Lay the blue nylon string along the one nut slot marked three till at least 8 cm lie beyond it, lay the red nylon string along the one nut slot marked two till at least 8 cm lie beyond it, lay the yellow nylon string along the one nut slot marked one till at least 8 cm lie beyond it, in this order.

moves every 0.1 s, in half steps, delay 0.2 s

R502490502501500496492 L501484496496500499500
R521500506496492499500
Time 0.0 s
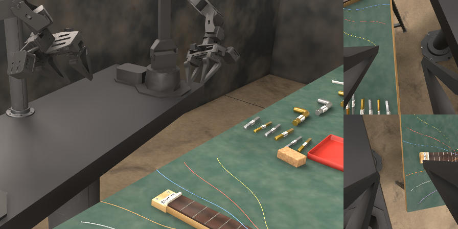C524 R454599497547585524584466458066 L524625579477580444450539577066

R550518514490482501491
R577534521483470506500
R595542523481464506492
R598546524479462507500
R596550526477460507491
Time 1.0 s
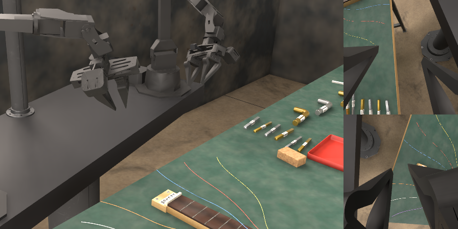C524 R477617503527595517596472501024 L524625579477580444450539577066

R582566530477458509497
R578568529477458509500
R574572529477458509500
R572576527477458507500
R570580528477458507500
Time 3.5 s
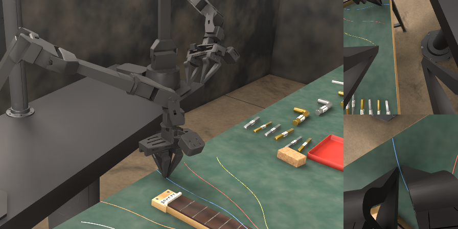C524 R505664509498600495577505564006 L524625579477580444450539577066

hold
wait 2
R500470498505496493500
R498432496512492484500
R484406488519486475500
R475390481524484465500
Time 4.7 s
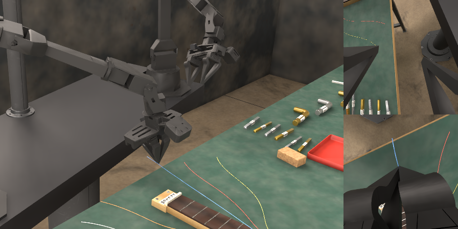C524 R497651504516598511566481573000 L524625579477580444450539577066

R460498457521490471500
R474496471
R488490485508500487500
R498484496505500491500
hold
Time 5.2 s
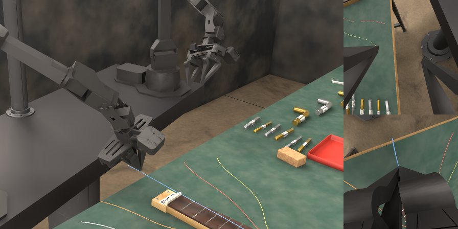C524 R488652495529592525555463575000 L524625579477580444450539577066

hold
R503498506501498496500
R499514508502498498500
R499524510
R499530512504496500500
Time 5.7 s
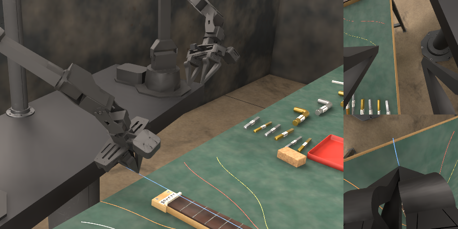C524 R487652495531592526554461574000 L524625579477580444450539577066

R500526514
R504522518
R512514519502500498500
R519504524501500496500
R523496525
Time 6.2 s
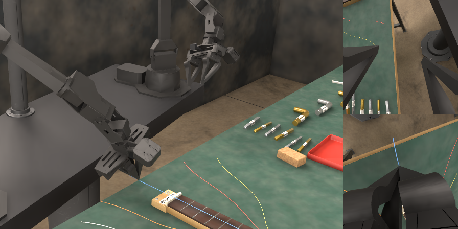C524 R488658496531591528554459574000 L524625579477580444450539577066

R523490525
R521490524
R519490522
hold
hold
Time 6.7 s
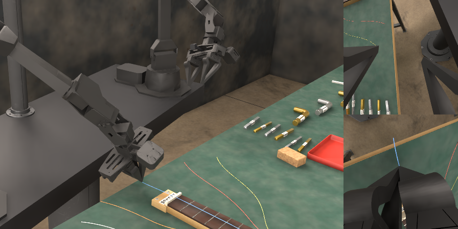C524 R490660498531591528554459574000 L524625579477580444450539577066

hold
hold
R502480502
R497474492501496494530
R497474490
R499474492501498494500
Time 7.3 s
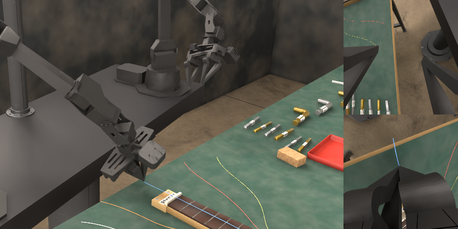C524 R490660499531591528554459574000 L524625579477580444450539577066

hold
hold
hold
hold
hold
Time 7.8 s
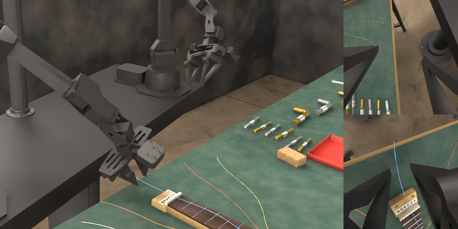C524 R489659498531591528553459575030 L524625579477580444450539577066

R501444492496508499500
R501414490492514503500
R519400504485522510500
R546410529479522513496
R573438555478522515500
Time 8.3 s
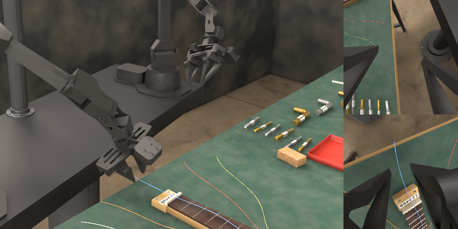C524 R488653496527593523561465571030 L524625579477580444450539577066

R592468573476522517492
R603492580476524519500
R607504582478526519495
R607514580478526519500
R604520574480526517500
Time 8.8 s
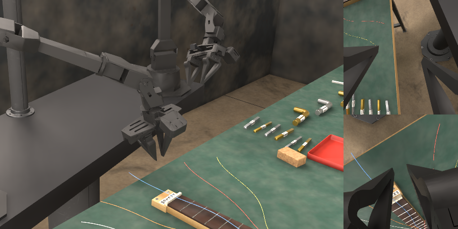C524 R504649508515599504577486562016 L524625579477580444450539577066

R591522565482522514500
R575518555485518512500
R549506538491512505500
R529494521496506500497
hold
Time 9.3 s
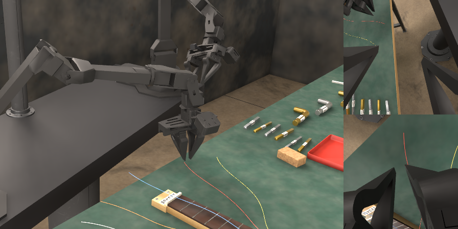C524 R519656519502600491586503552016 L524625579477580444450539577066

hold
R509478505501502494500
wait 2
R504498501506500499500
R502518498508500503500
R501530496511500505500
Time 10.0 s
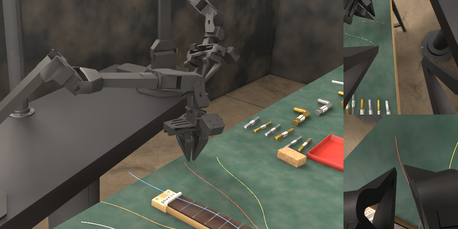C524 R520657520501599489586505550013 L524625579477580444450539577066

R503532490511502505500
R507524491
R507516495
hold
hold
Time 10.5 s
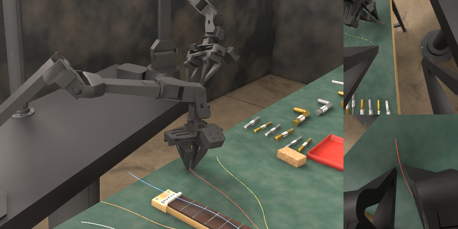C524 R520664520497600495587505550012 L524625579477580444450539577066

R504504500500500498495
hold
hold
R502504498500500500500
R502504498500500500495
hold
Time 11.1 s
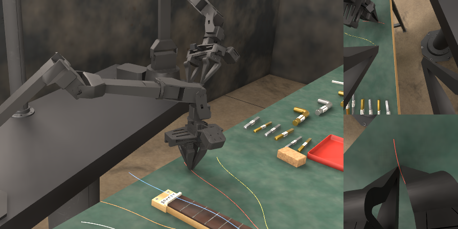C524 R521664520498600495587504550005 L524625579477580444450539577066

hold
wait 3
R498464498505496493500
R490428499508490485500
R467406490513482478500
R445392483518476470500
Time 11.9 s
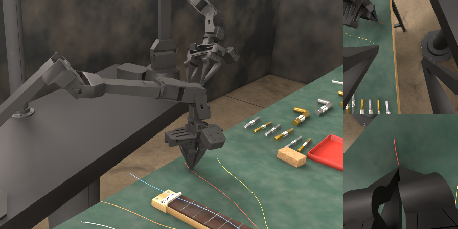C524 R520663520498600496586504551000 L524625579477580444450539577066

R426402469522472465500
R414428454524472463500
R410452439524472465500
R410470437524470465500
R415482432522472465500
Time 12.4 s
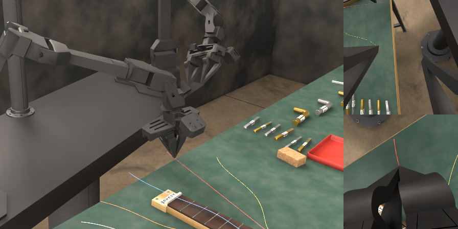C524 R505652513515598509573483566000 L524625579477580444450539577066

R423490431522474467500
R436494439519478472500
R450496452515484476500
R468492472512490482500
hold
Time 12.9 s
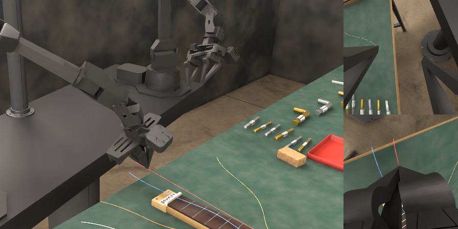C524 R491654499529593525555463575000 L524625579477580444450539577066

R494484499
hold
R501484506
R499498506502498498500
R497514508500498500500
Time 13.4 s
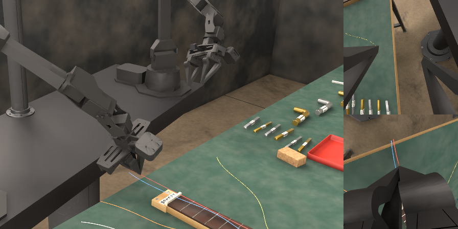C524 R488655497531591528553459574000 L524625579477580444450539577066

R497524510
R499526512
R508516519502498498500
R517504524503500496500
R521498526
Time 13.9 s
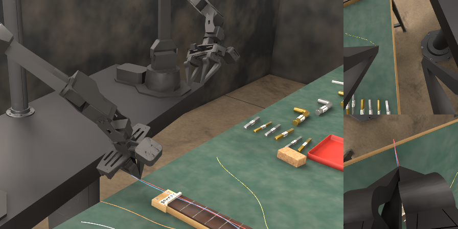C524 R489658497531591527553460574000 L524625579477580444450539577066

R522494528501498496500
R522490528
R519490524
R517488520
hold
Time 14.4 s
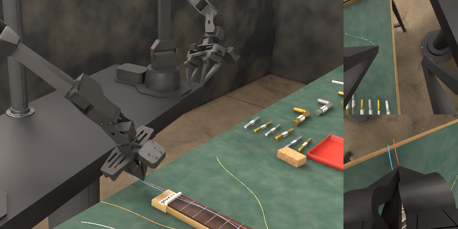C524 R491660500531591528554459574000 L524625579477580444450539577066

hold
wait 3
R502480504501498496500
R497472494501496496530
R495472493
R497472494501498494500
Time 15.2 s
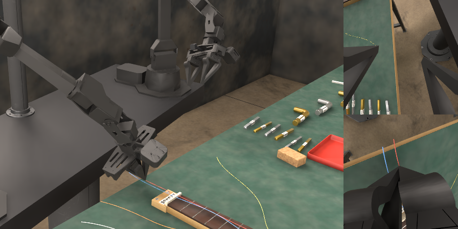C524 R491660500530591528553459574009 L524625579477580444450539577066

R503476494
R503474496
R497452488501502494500
R485426478
R473400463
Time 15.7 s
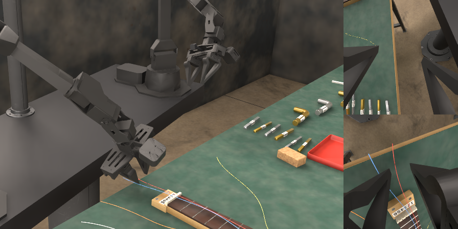C524 R490658500530591528552459575030 L524625579477580444450539577066

R464384450499504494512
R452386433
R440398423499502494516
R432420410500500496500
R430440402500500496512
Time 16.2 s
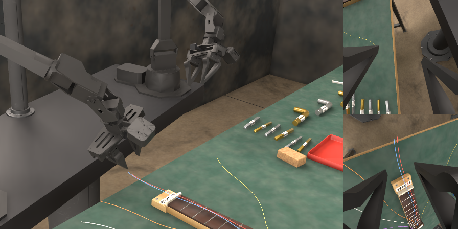C524 R482641491531591528553459574054 L524625579477580444450539577066

R432456406
R439468417
R459476443
hold
hold
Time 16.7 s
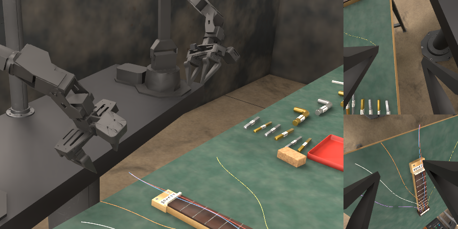C524 R469634473531591528552459575066 L524625579477580444450539577066

hold
L507492479497514490495
L514500464498528484489
L518502451499540478500
L517502445499544478495
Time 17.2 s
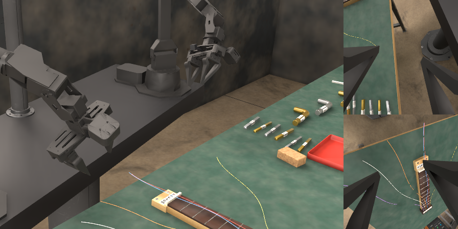C524 R468634472531591528553459574066 L524626579476580445453540579055

L517500443499546478500
L517500443499546478494
L517502443499546476500
L515502444499544476495
L515502444499544476500
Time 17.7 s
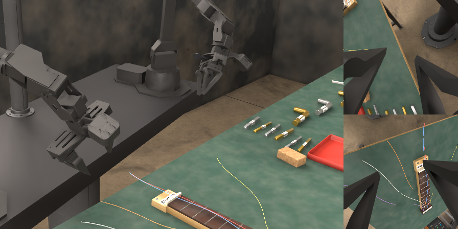C524 R468634472531591528553459574066 L528630570473585455484542589044

L515500444499544478495
L515500444499546478500
L517500445497546478494
L515502446497546476500
L514502446497544476495
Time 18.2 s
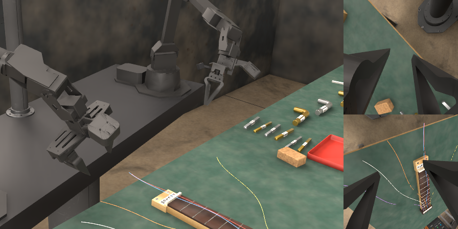C524 R468634472531591528553459574066 L532634561473590466516539590028

L512502446499544476500
L510502446499544476494
L512502450499546476500
L512502452499546478496
L514504452497544478500
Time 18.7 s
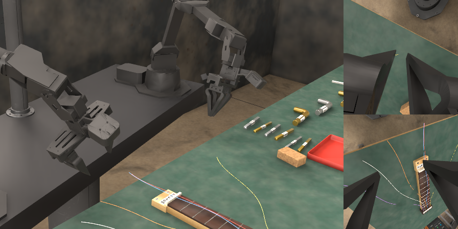C524 R468634472531591528553459574066 L535639551478595476551532580017

L514506450497544478500
L512506448497544476500
L510506448499544476500
L508508451499546476500
L506510453499546476500
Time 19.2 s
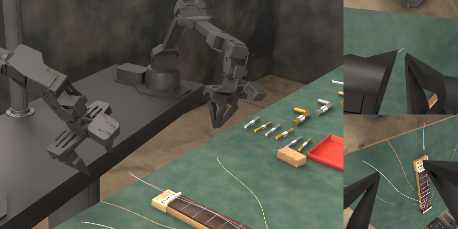C524 R468634472531591528553459574066 L538644544484597483574523564013

L509512457497544476500
L507512459497544476500
L507514459497544478500
L505512461497542478500
L502504469498530484500
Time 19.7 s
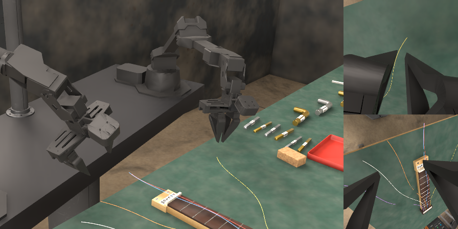C524 R468634472531591528553459574066 L540651537494599489592509538013

L500490480495518489500
hold
hold
hold
L495480493494498497505
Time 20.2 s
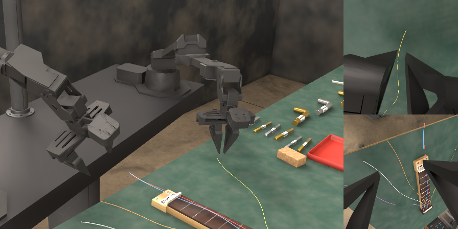C524 R468634472531591528553459574066 L541657534500600491597502524013

L491498493495494495500
L489508493495492495500
L489500491493492495500
L489488489
L489494489492498497500
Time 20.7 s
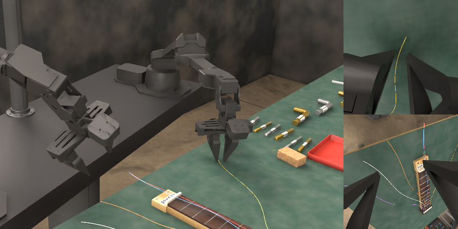C524 R468634472531591528553459574066 L541663534502600493596500527018

L489496489
L489496489494500499489
hold
hold
hold
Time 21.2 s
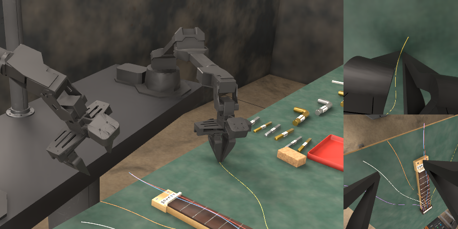C524 R468634472531591528553459574066 L541663534503600491596500529005

L493496493498502498495
hold
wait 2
L479450494492496503500
L463406494485492508500
L434382490478484515500
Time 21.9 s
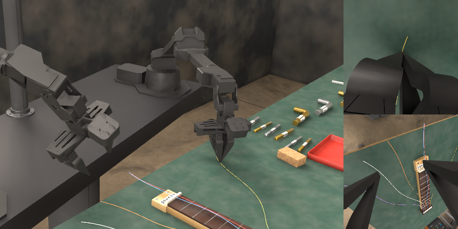C524 R468634472531591528553459574066 L541663534503599491596500529000

L409366479468478520500
L387380468464472523500
L376406461465470524500
L373424451465470526500
L376434443465470526500
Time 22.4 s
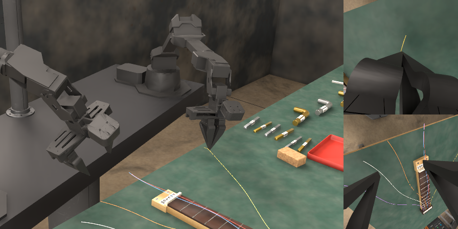C524 R468634472531591528553459574066 L528651532494598480590514542000

L381446432465470526500
L382458424467470526500
L381462418467470526500
L385470413467472528500
L388480409467472528500
